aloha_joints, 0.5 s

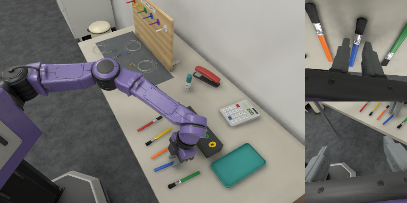R joints 121 68 67 116 139 63 -80, 432 -101 257, -6 87 -48, 100 4 -5, 94. L joints 90 30 76 53 78 105 25, 609 238 24, -21 -15 -97, 62 -79 -1, 25. Torso joints 675. Camera 657 -79 752, -22 60 -77, 96 29 -5
[1.575, 0.522, 1.327, 0.920, 1.363, 1.840, 0.441, 0.26, 2.109, 1.180, 1.168, 2.027, 2.422, 1.107, -1.395, 1.00, 0.675]

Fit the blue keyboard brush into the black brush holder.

[1.559, 0.526, 1.334, 0.919, 1.367, 1.815, 0.449, 0.26, 2.109, 1.180, 1.168, 2.026, 2.422, 1.107, -1.395, 1.00, 0.675]
